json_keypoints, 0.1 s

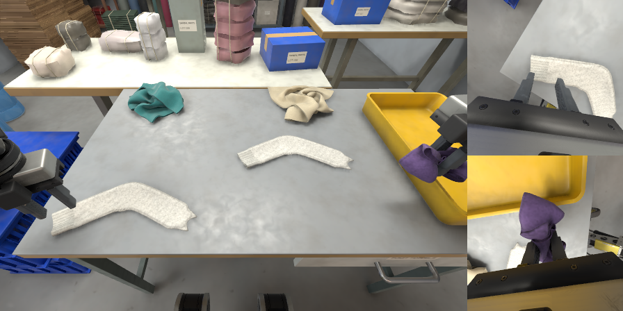R 361 -386 852, 0 0 -100, -100 -8 0, 19. L 301 346 798, 0 1 -100, 44 -90 0, 40. Base. Head 0 49. Camera 118 0 1156, 66 0 -75, 0 -100 0
{"right": {"points": [361.7, -386.7, 971.7, 381.0, -384.6, 851.7, 341.8, -387.8, 851.8]}, "left": {"points": [300.6, 345.8, 917.6, 314.0, 319.5, 797.5, 287.7, 373.5, 797.8]}, "base": [0.0, 0.0, 0.000], "head": [0.000, 0.850]}

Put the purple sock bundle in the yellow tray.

{"right": {"points": [365.3, -427.0, 972.5, 384.2, -425.8, 852.5, 346.0, -428.0, 852.6]}, "left": {"points": [300.7, 345.7, 917.6, 314.0, 319.4, 797.5, 287.8, 373.4, 797.8]}, "head": [-0.001, 0.853]}
